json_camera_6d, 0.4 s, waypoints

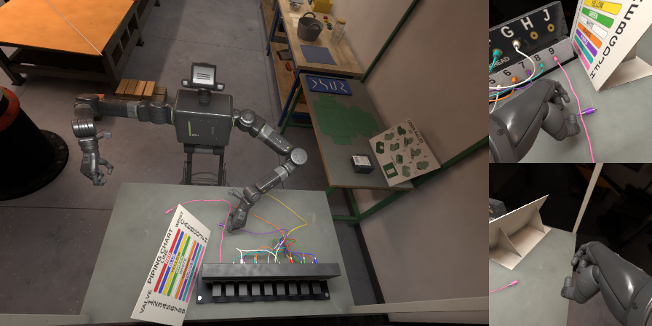R -574 65 946, 21 60 77, -15 80 -58, 15, tips 17 26 106, 17 68 108, 7 43 74, -10 40 66, -22 39 60. L -84 318 1180, -49 45 75, 12 -81 57, 14, tips 17 -26 106, 17 -68 108, 6 -43 74, -10 -41 66, -21 -39 60. Base. Camera 2057, 15 -56 -81
{"right": {"position": [-0.574, 0.065, 0.946], "rotation": [0.966, -0.011, -0.257, -0.146, 0.799, -0.583], "gripper": 0.015, "thumb": [0.017, 0.026, 0.106], "index": [0.017, 0.068, 0.108], "middle": [0.007, 0.043, 0.074], "ring": [-0.010, 0.040, 0.066], "little": [-0.022, 0.039, 0.060]}, "left": {"position": [-0.084, 0.318, 1.180], "rotation": [-0.864, -0.368, -0.344, 0.120, -0.814, 0.569], "gripper": 0.014, "thumb": [0.017, -0.026, 0.106], "index": [0.017, -0.068, 0.108], "middle": [0.006, -0.043, 0.074], "ring": [-0.010, -0.041, 0.066], "little": [-0.021, -0.039, 0.060]}, "base": [0.000, 0.000, 0.000]}

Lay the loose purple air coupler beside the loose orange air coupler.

{"right": {"position": [-0.575, 0.065, 0.946], "rotation": [0.967, -0.010, -0.256, -0.146, 0.800, -0.582], "gripper": 0.015, "thumb": [0.017, 0.026, 0.106], "index": [0.017, 0.069, 0.108], "middle": [0.007, 0.044, 0.073], "ring": [-0.010, 0.041, 0.066], "little": [-0.021, 0.039, 0.060]}, "left": {"position": [-0.125, 0.341, 1.220], "rotation": [-0.850, -0.434, -0.297, 0.199, -0.789, 0.582], "gripper": 0.015, "thumb": [0.017, -0.026, 0.107], "index": [0.017, -0.068, 0.108], "middle": [0.006, -0.043, 0.074], "ring": [-0.010, -0.041, 0.066], "little": [-0.021, -0.039, 0.060]}, "base": [0.000, 0.000, 0.000]}
